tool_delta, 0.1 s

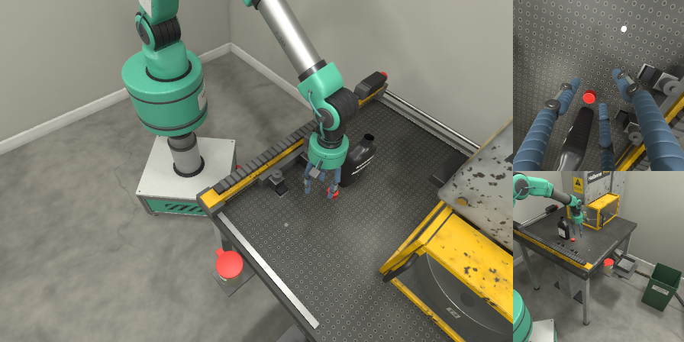R 218 748 472, 7 99 -9, -97 5 -23, 66. Camera 878, 2 82 58, 100 -3 0

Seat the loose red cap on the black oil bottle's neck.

R479452530496491485500
